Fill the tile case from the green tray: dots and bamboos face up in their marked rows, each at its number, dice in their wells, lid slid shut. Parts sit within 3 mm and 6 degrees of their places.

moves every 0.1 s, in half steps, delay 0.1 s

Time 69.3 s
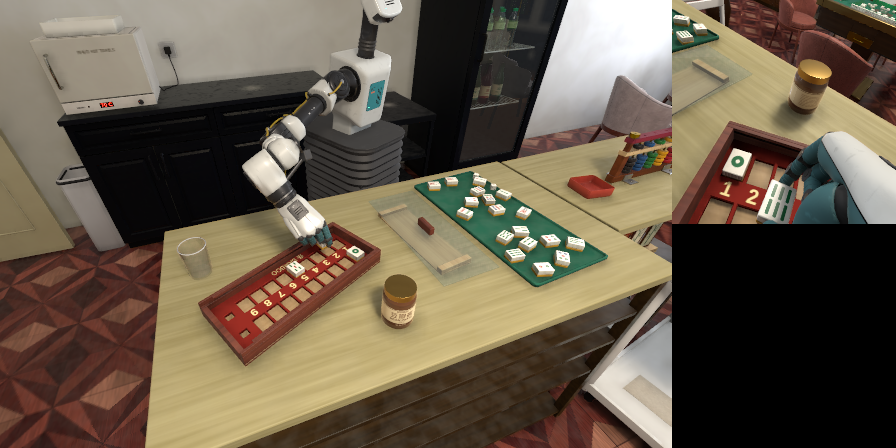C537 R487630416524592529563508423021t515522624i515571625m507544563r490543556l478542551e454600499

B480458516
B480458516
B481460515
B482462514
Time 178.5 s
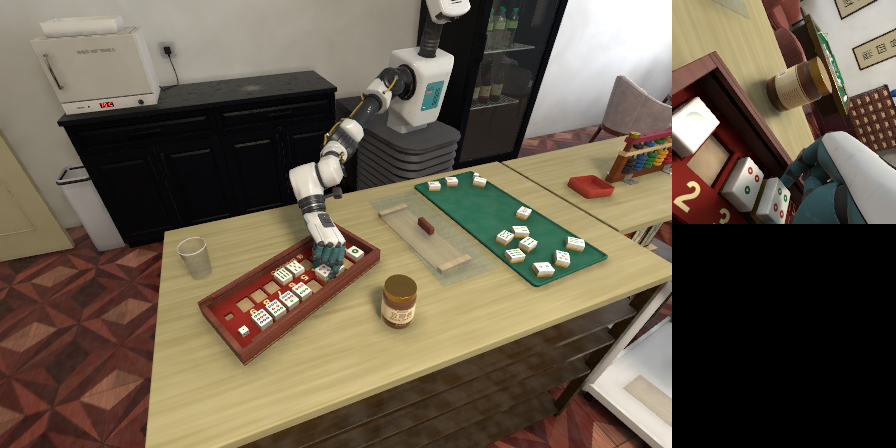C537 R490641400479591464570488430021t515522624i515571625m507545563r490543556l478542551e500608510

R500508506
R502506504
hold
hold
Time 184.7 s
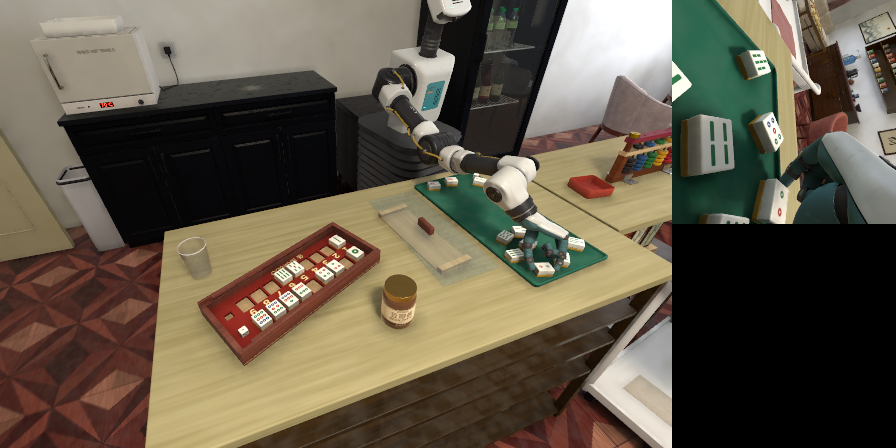C537 R624644404500588453598491483023t515520624i515573626m507543574r490540566l478539560e577610504

Rt501513498i502487497m500500497r500500497l501500497
Rt501515497i501487497r500500497l501501497
Rt501515497i501486497m500500497r500500497l501501497
Rt501515497m500500497r500500497
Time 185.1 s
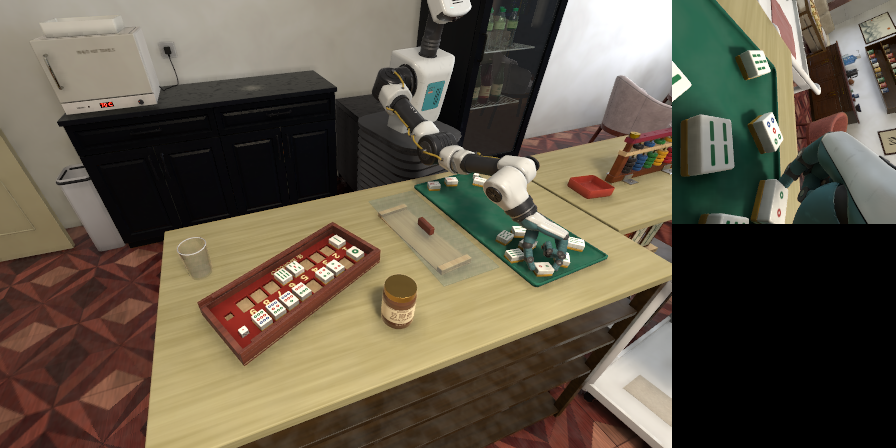C537 R624644404500588453598491483022t515521624i515571625m507543571r490540564l479539557e577610504

R502494504i502485497m500500497r500500497l500500498
R502492504m500500497r500500497l500500498
R502490504
R499490504m500500497r500501497l500501498
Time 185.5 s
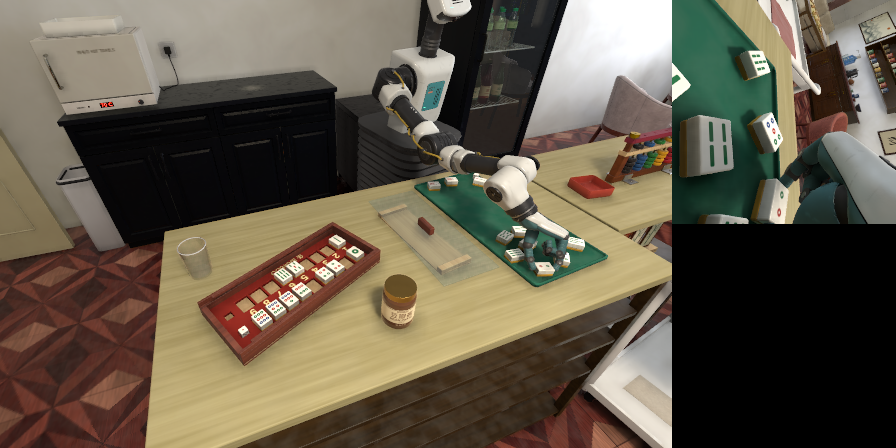C537 R624644404500588453598491483021t515521624i515571626m507543567r490540560l479540554e577609504

R499478504
R499460504499502501500
R485440505499506501500m500501498r499501499l500501499
R461432507500512500500
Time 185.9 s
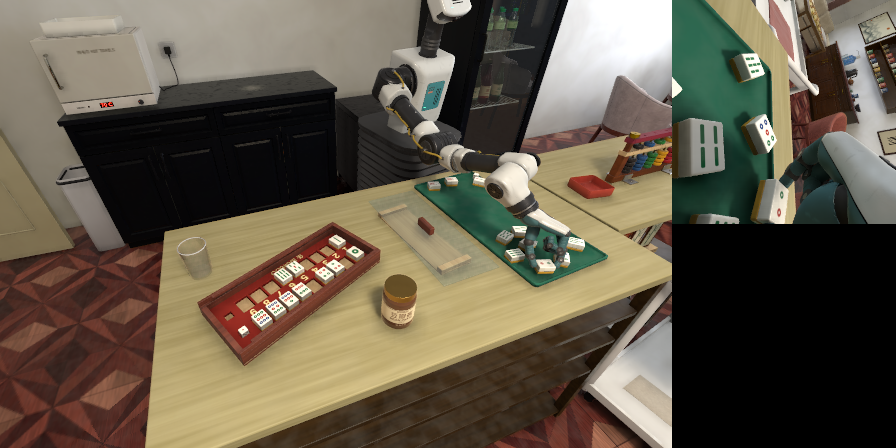C537 R624640403500588452598491483021t515521624i515571626m507543565r490541557l478541552e577609503

R427442509500516500500
R403464512499520499500m500501499r500501499
R387486511500520500500
R384496511501520499500
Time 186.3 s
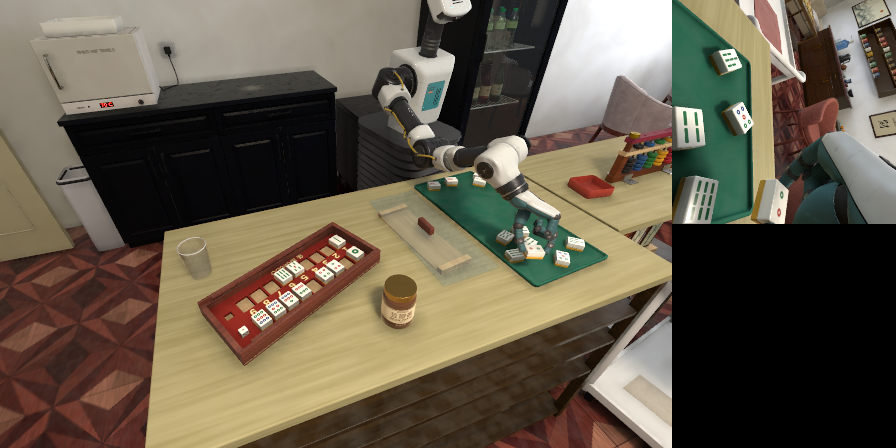C537 R609630405495588452595490472022t515521624i515571626m507545563r490542556l478542551e568618504

R384494511501520499500
R385496514500522500500
R383496512500522500500
R384496511500520500500
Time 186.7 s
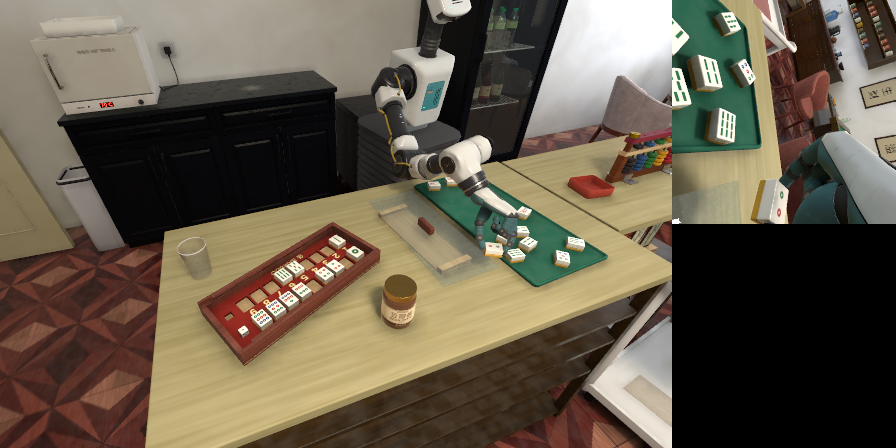C537 R588630406490588453591490460022t515521624i515571626m507545563r490542556l478542551e555625505

R384496511499520499500
R384496511499520499500
R384496511500520500500
R384496511500522500500
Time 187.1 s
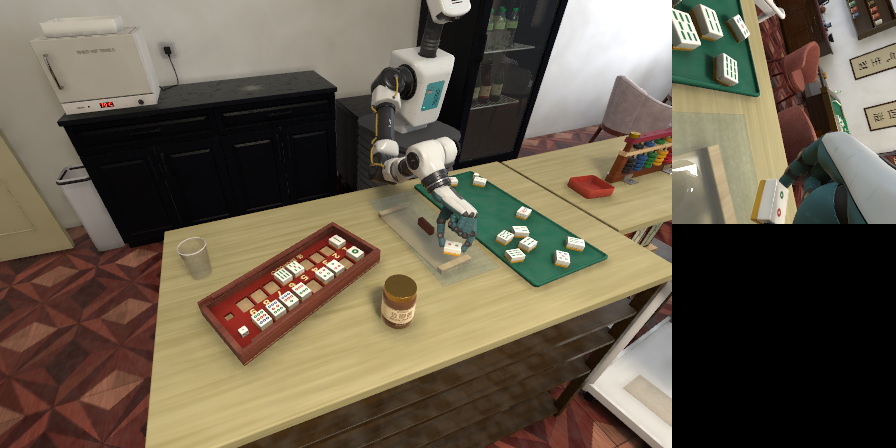C537 R565630408484588455584488448022t515521624i515571626m507545563r490542556l478542551e536629508

R384496511500522500500
R386496512500520500500
R384494511500520500500
R384496511500520500500
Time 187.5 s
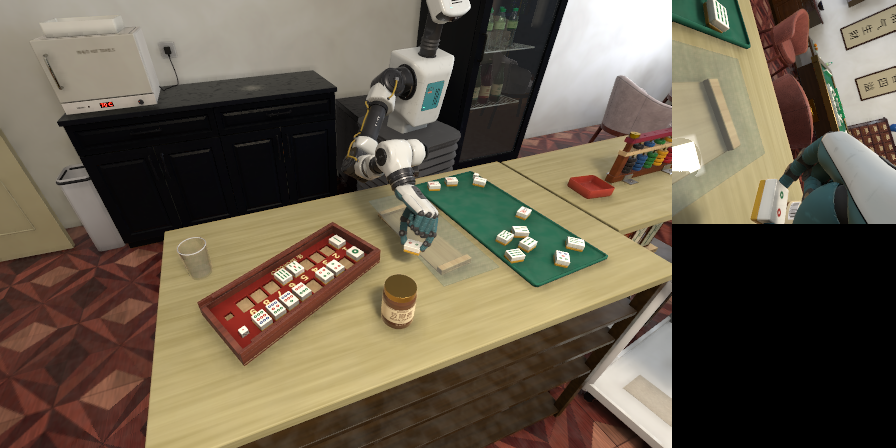C537 R539630410477588458575489435022t515521624i515570626m507545563r490542556l478542551e508624514

R384498511499522499500
R383498512499522499500
R393508511499520499500
R407524510500518500500
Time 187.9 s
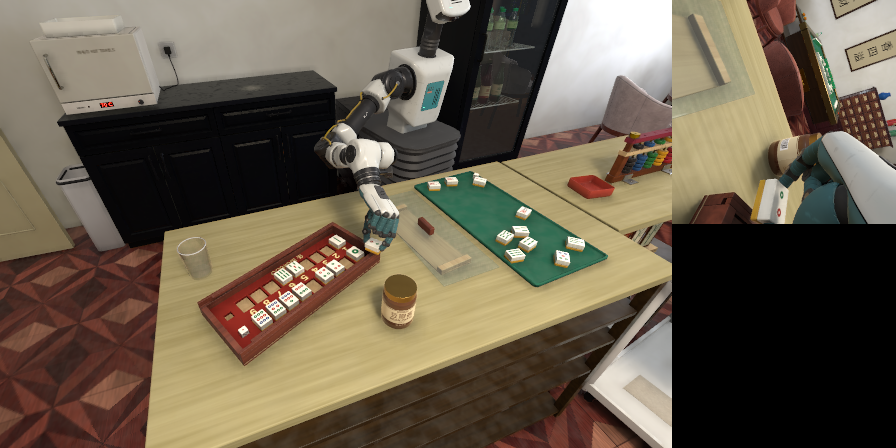C537 R515630412472588461564488425022t515521624i515570626m507545563r490542556l478542551e487609522

R435540509501514499500
R465546506500510500500
R487536505500506500500
R497518503
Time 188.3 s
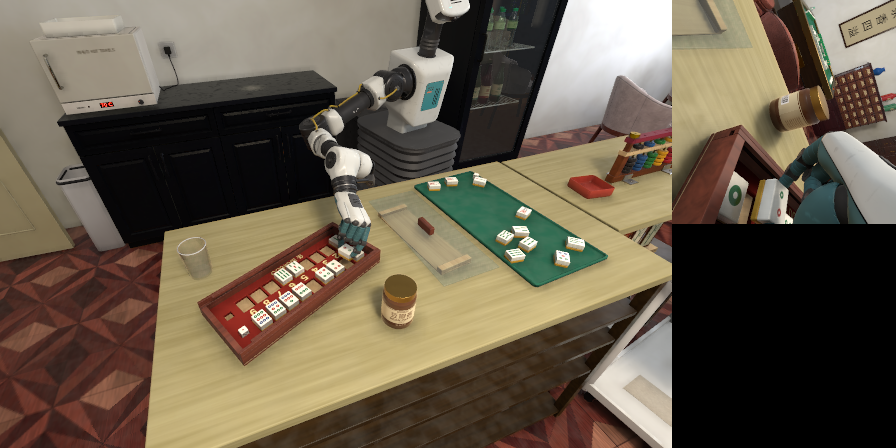C537 R504639413469588464557487419022t515521624i515570626m507545563r490542556l478542551e482606526

R500500503
hold
hold
R499498504
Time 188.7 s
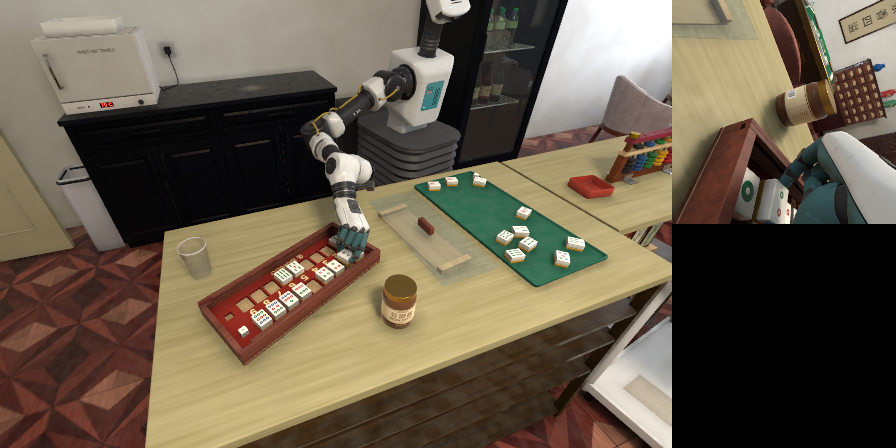C537 R503640413469588465557488419022t515521624i515570626m507545563r490542556l478542551e482607526

R496502504500498500500
R496510504
R497514503
R502512504
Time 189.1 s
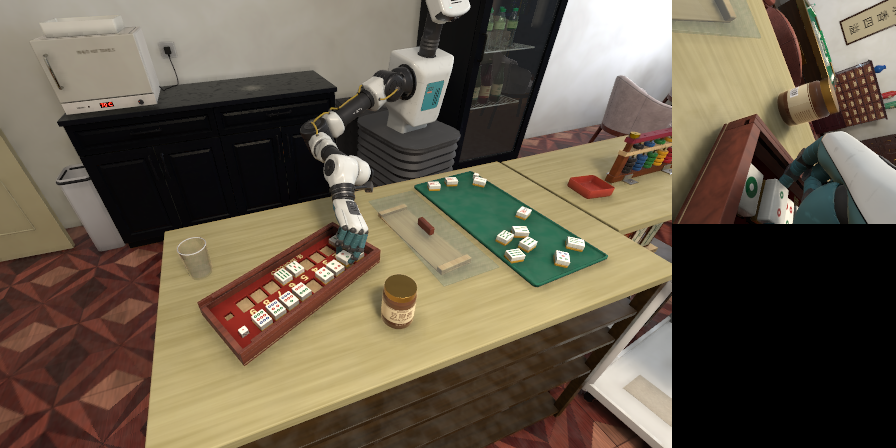C537 R503642413469588464558488419022t515521624i515571626m507545563r490542556l478542551e482607527

hold
hold
hold
hold
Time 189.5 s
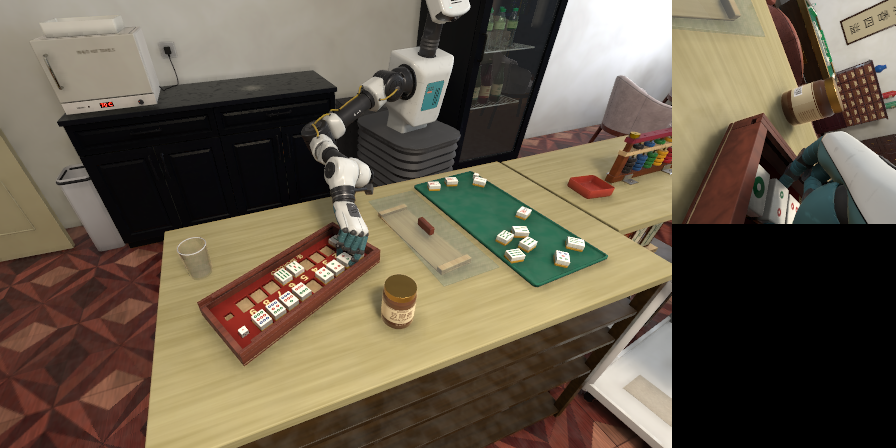C537 R503643413469588464558488419022t515521624i515571626m507545563r490542556l478542551e483608527

hold
hold
R500496503t500509498i501490498
R500494503t500502500i500498500
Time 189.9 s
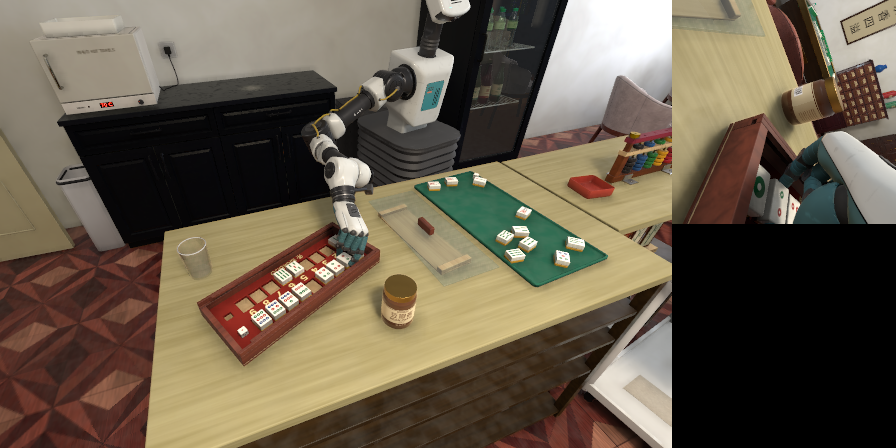C537 R503643413469588465558488419022t515521624i515571626m507545563r490542556l478542551e483608527

R499492504t500498500i500501500
R499488504t500497500i500503500
R499480504t500496500i500504500
R502474504
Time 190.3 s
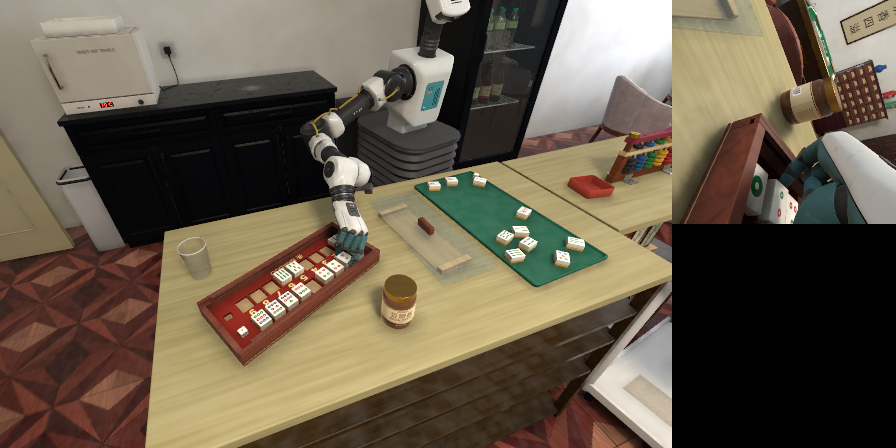C537 R503642413469588464558488419026t514518624i515573626m507545563r490542556l478542551e482607527

R503460506500498500500t500499500i500503500m500499504r500500503l501498502
R510448507500494500500m500498507r500499504l500499503
R537444510500484503500m500498507r500497504l500498505
R570454515500472503500m500500506r500499505
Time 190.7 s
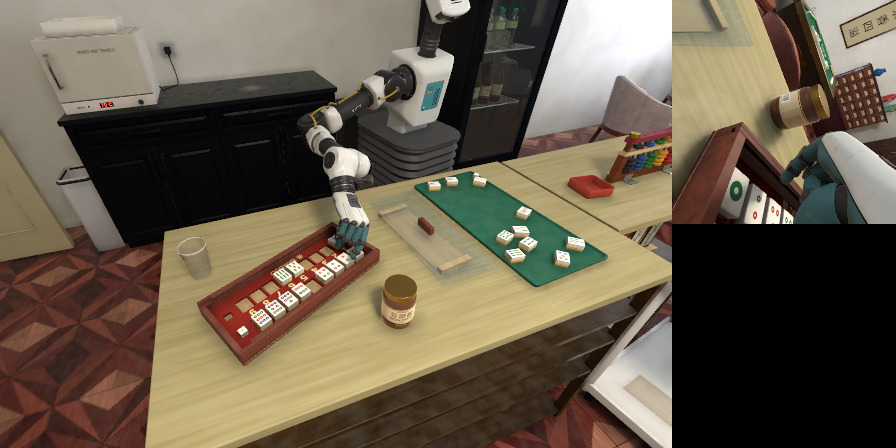C537 R505633413470588463561488422029t514517624i515577626m507543569r490541560l478540555e480599526

R597472518500464503500i500499499m500501505r500500504l500500503
R606486518502460504500r500501503l501500502
R611496518502458504500r500500502
R611496518500458506500r500500502l501500501
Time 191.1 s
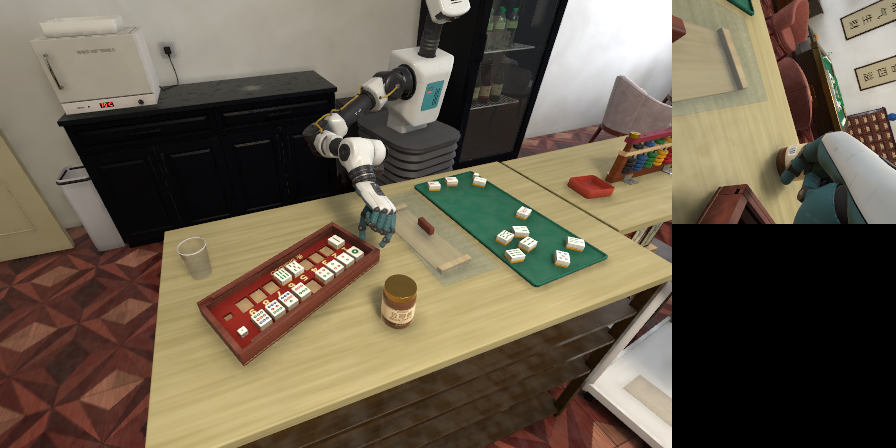C537 R523630416477588458578490438029t514517624i515576625m507544574r490541564l478540558e485607523

R608496518499460504500l500500501
R608496518499460504500r500500501
R607496516502460504500l500499501
R610496516502460504500
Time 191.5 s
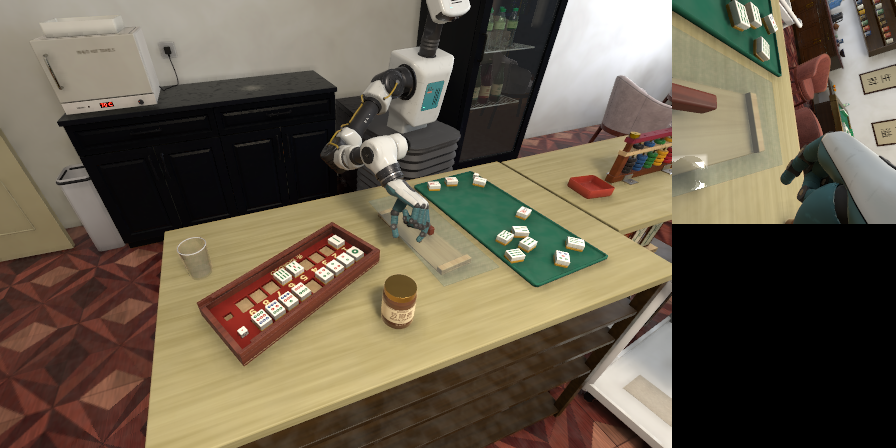C537 R548630419488587452594493465029t514517624i515576625m507544574r490541566l478539559e504623515

R610496516500460506500
R611498518500460506500
R610496516500460506500
R610496516500460503500
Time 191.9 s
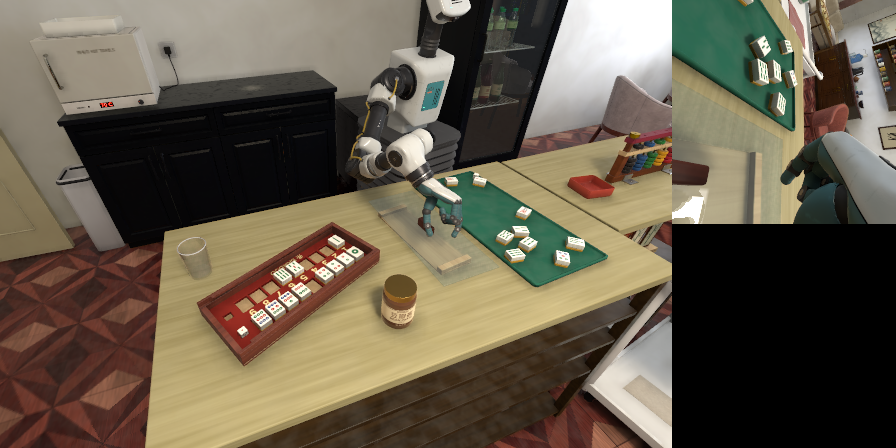C537 R570630422498587451600497492029t514517624i515576625m507544574r490540566l478539560e525628509

R608496515500460503500
R607496516502460504500
R607496516500460506500
R610500516500460506500
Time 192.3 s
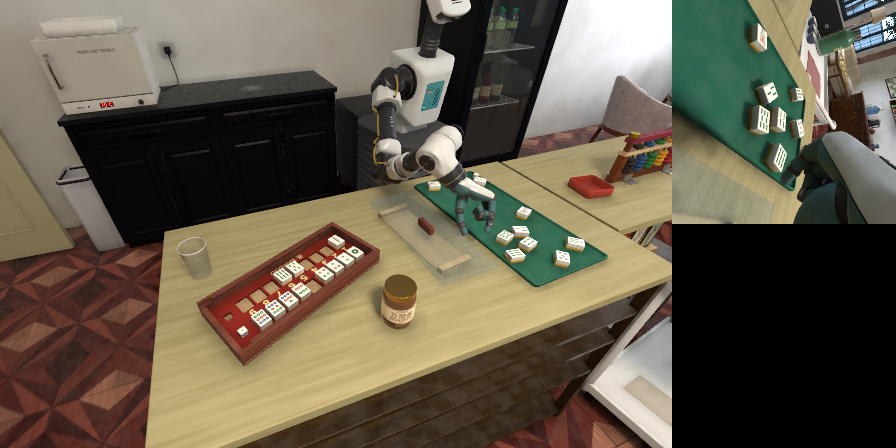C537 R592630424510587452598500520029t514517624i515576625m507544574r490540566l478539560e546626505

R608508515500460506500
R605516515500460506500
R598524514499462504500
R591528513500466503500
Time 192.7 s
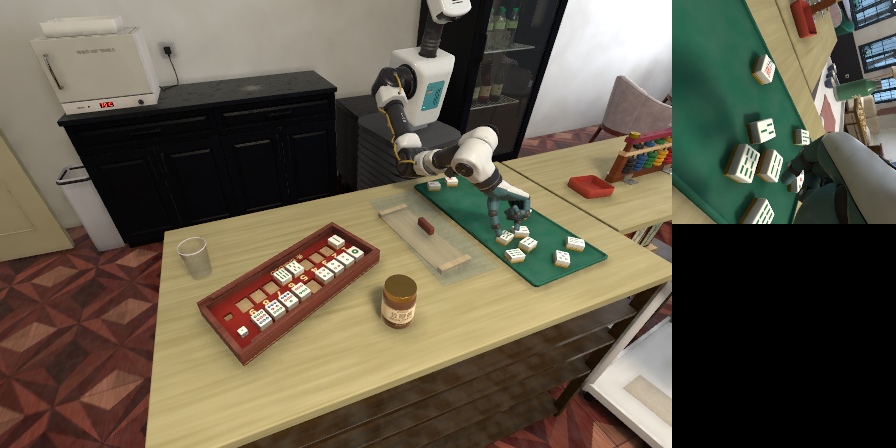C537 R613634427519588456589503546029t514517624i515576625m507544574r490540566l478539560e564620504

R571526511500474503500
R551518509499484501500
R529510507499492501500
hold
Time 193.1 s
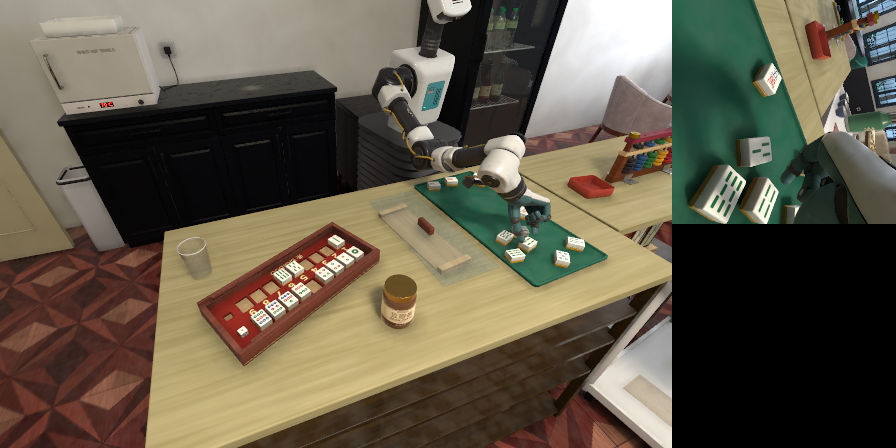C537 R625639428523588459582505557029t514517624i515576625m507544574r490540566l478539560e573615504

hold
hold
hold
R500508503t500499500i500502500
R500518503
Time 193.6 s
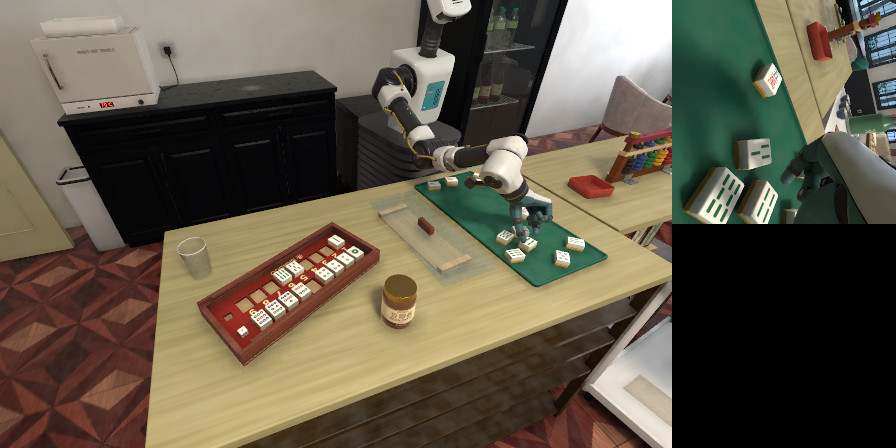C537 R625639428523588459582505557029t514516624i515576625m507544574r490540566l478539560e573615504

R500524503
R500516503t501499500
R500508503
R500502503500498500500
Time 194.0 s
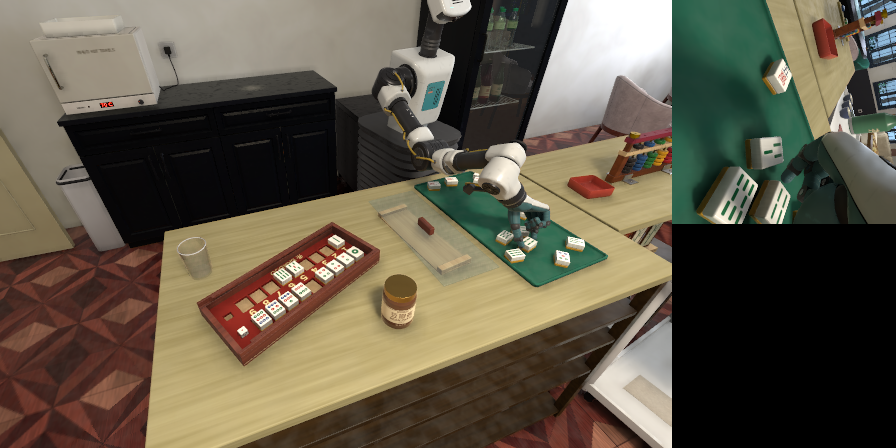C537 R625644428523588459582505557031t515516624i515578625m507544574r490540566l478539560e573616505

hold
hold
hold
Rt500505500i500495500
hold
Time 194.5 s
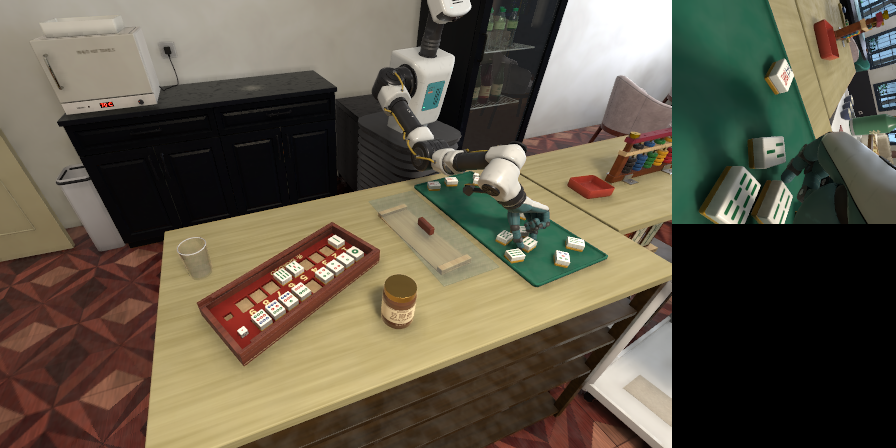C537 R625644428524588459581505558031t515516624i515578625m507544574r490540566l478539560e573616504

Rt500505500
Rt500504500i500496500
Rt500504500
Rt500499500i500501500
Rt500505499i501496499r500500499l501500499
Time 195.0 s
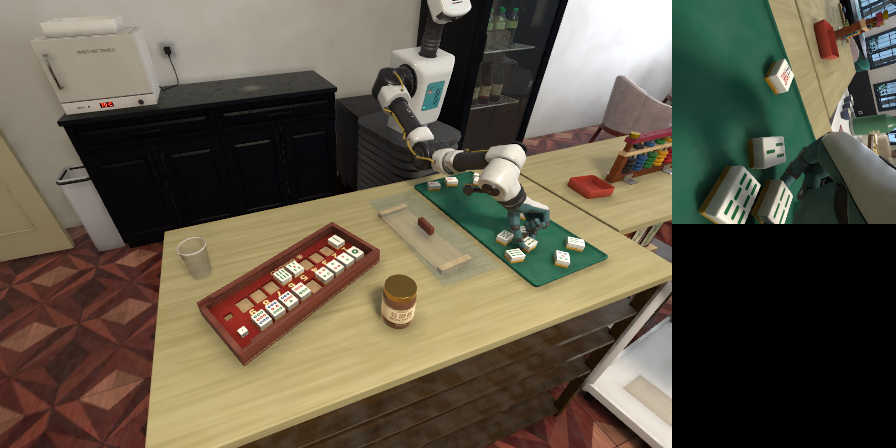C537 R625644428524588459581505558023t515521624i515573625m507544574r490540566l478539560e573616504

Rt500511498i501490498m500500497r500500497l501500497
Rt501514497i502487497
Rm500500497r500500497l501500497
Ri501487498m500500497r500500497l501501497
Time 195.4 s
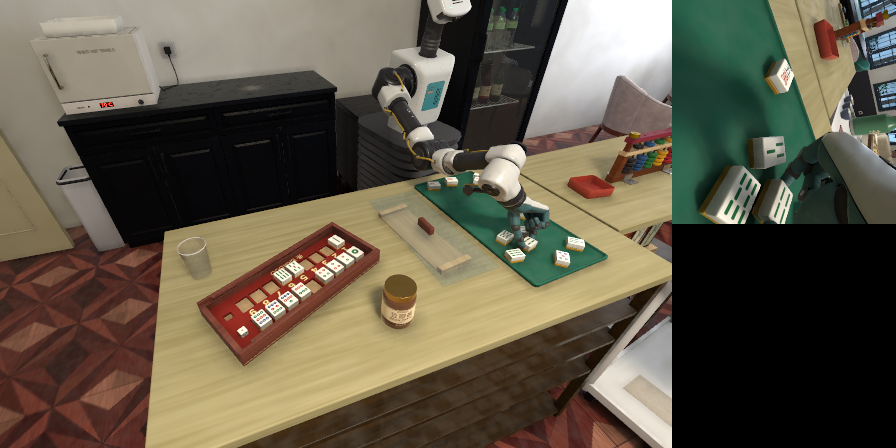C537 R625644428524588459581505558020t515523624i516572625m507544571r490540563l479539556e573616504

Ri501487498m500500497
R500494503m500500497r500500497l500500498
R500492503m500500497l500500498
R500492503m500500497r500501497
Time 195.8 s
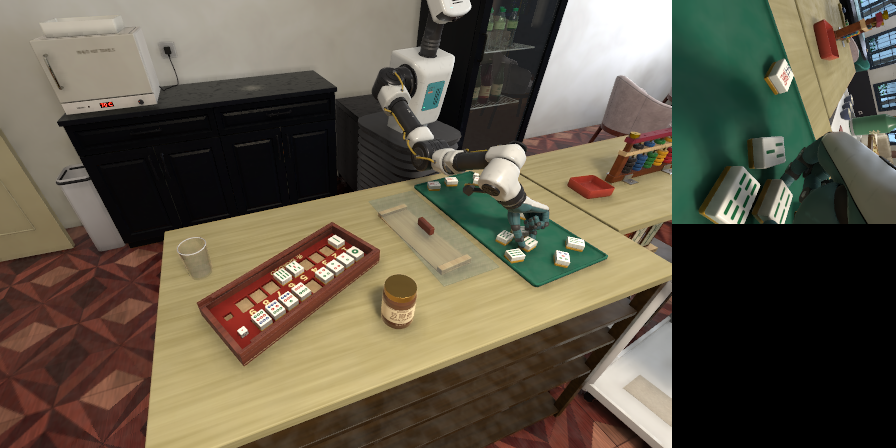C537 R625644428524588460581505558020t515523624i515572625m507544567r490540559l479539553e573615504

R499490504
R499478504500502500500m500500497l500501499
R499458504m500501498r499501498
R486440501500508500500
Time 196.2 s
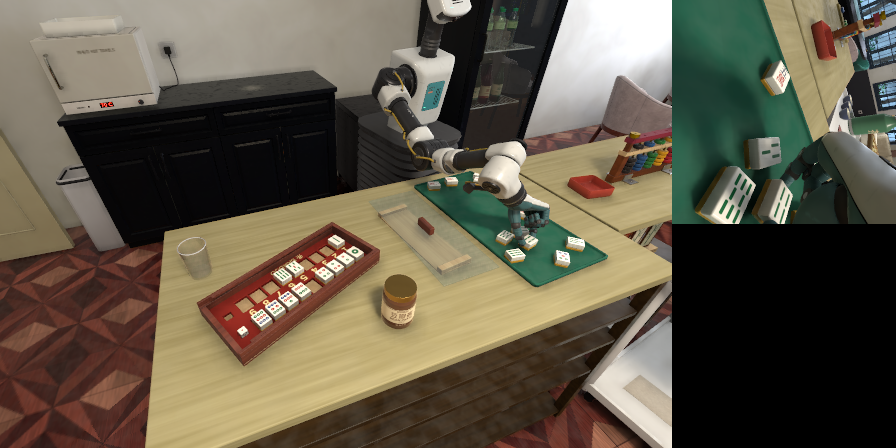C537 R625640428523588459582505557021t515523624i515572625m507544563r490541557l479540552e573615504

R460430499500518500500
R428444496500526500500m500500499r500502499l500501499
R402466495500530500500
R386486491500530500500
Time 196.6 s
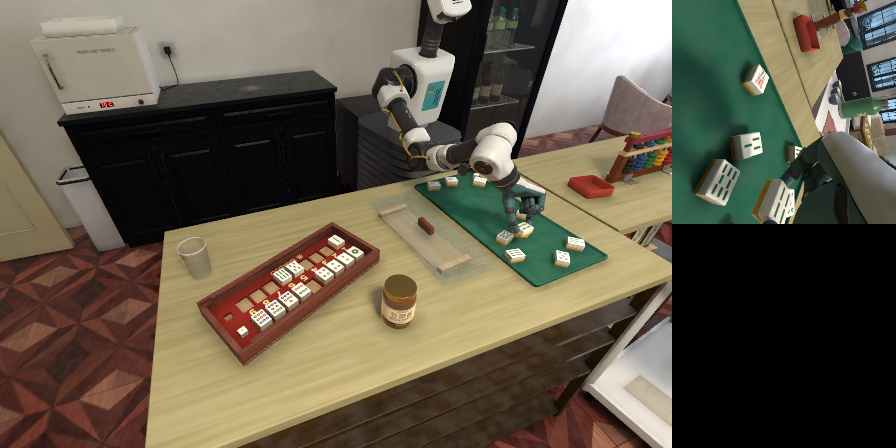C537 R615630427518588457588505547021t515523624i515572625m507545563r490543556l478541551e568616503

R384494491500530500500
R384498491500532503500
R385498493500532503500
R385496490500530500500
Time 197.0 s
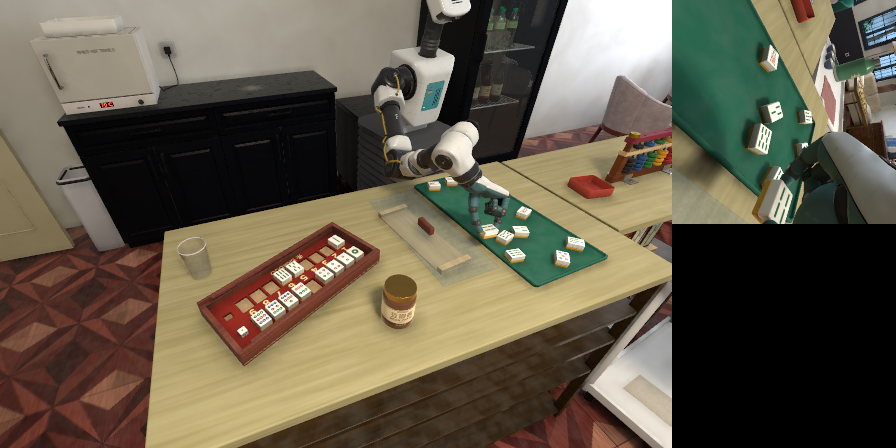C537 R591630425508588454596505527021t515523624i515572625m507545562r490543556l478542551e551623503

R382496490500530500500
R385496490500530500500
R384496491500532503500
R382496490500532503500
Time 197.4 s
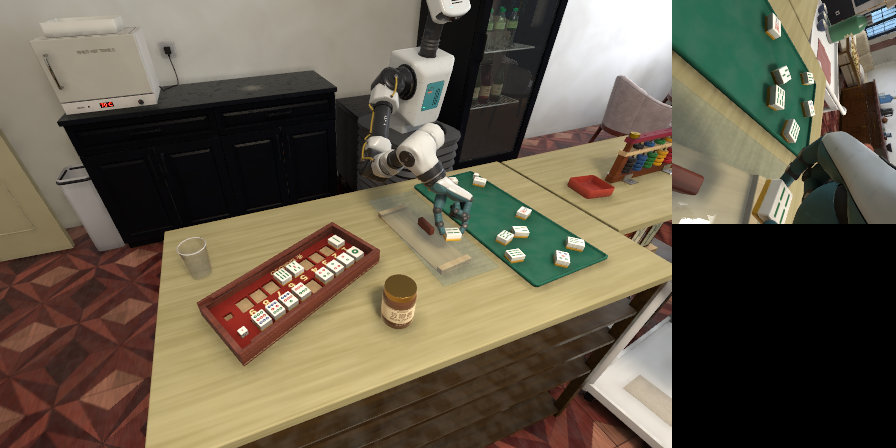C537 R565630422496589454600506503021t515523624i515571625m507545562r490543556l478542551e525624507

R385496490499532501500
R385496490500530500500
R385496490500530500500
R383496488500532503500
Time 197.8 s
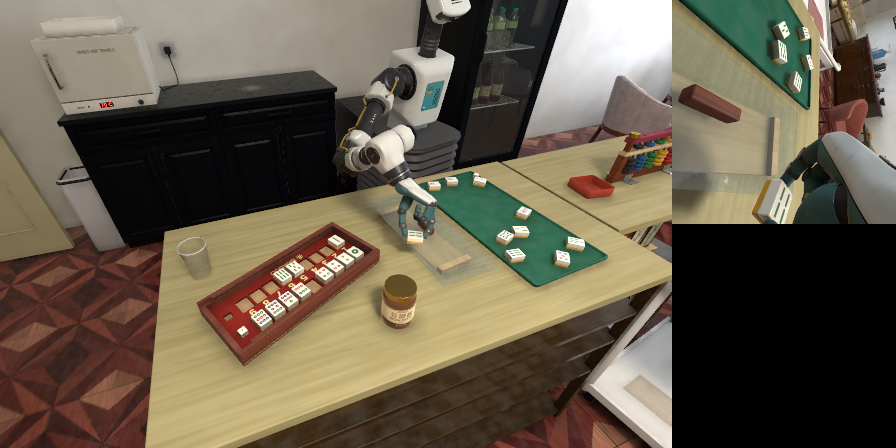C537 R541630419486589456598506482021t515523624i515571625m507545562r490543556l478542551e505618512

R385498490500532503500
R384496491499532501500
R384496491500530500500
R382496490499530501500
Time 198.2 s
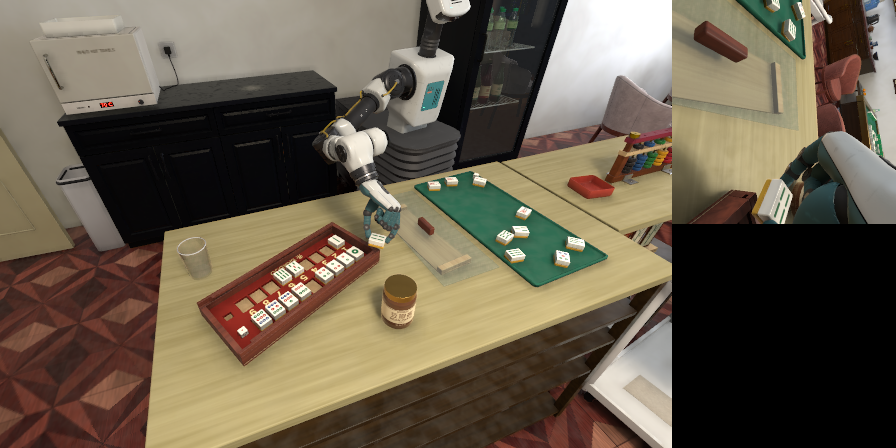C537 R520630417477588459593507463021t515523624i515571625m507545562r490543556l478542551e493611516

R383496488499532501500
R385496490499532501500
R385496490500532500500
R393508492501530501500
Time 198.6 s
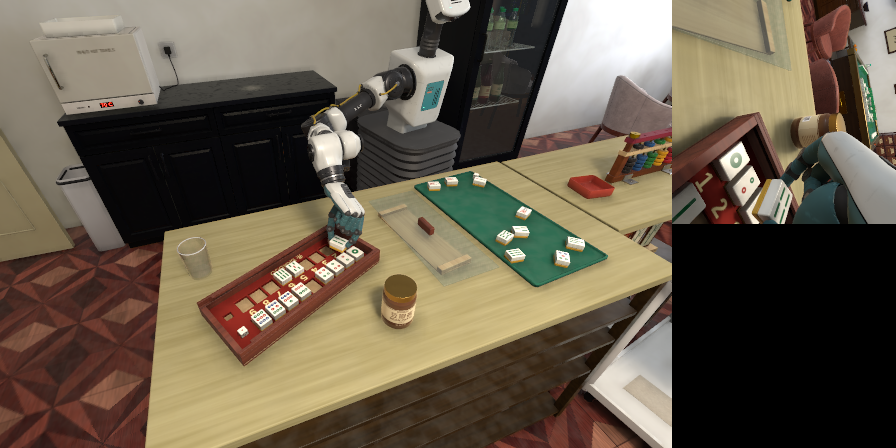C537 R497630415469588465583507444021t515523624i515571625m507545562r490543556l478542551e484600521

R406526493500528503500
R433542496499522501500
R463548499499516501500
R487536502
